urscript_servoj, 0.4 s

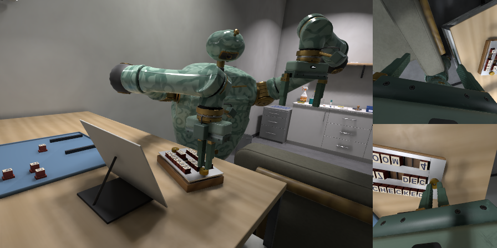R joints 119 34 -96 90 -117 111 -112, 587 -171 67, 0 0 -100, 75 66 0, 12. L joints 143 32 -97 93 164 -124 106, 513 143 231, 0 0 -100, 0 -100 0, 110. Torso joints 162. Base. Camera 1079 -331 301, -95 20 -24, 19 98 6
servoj([2.0750, 0.5911, -1.6710, 1.5676, -2.0380, 1.9298, -1.9536]) # right
rq_move(227) # right
servoj([2.4970, 0.5517, -1.6997, 1.6310, 2.8606, -2.1604, 1.8440]) # left
rq_move(0) # left
set_torso([0.162])
set_base([0.000, 0.000, 0.0000])

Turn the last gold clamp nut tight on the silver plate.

servoj([2.0415, 0.5950, -1.6537, 1.5761, -2.0663, 1.9255, -1.8196]) # right
servoj([2.4941, 0.5516, -1.6997, 1.6299, 2.8586, -2.1597, 1.8426]) # left
set_base([0.000, 0.000, -0.0002])
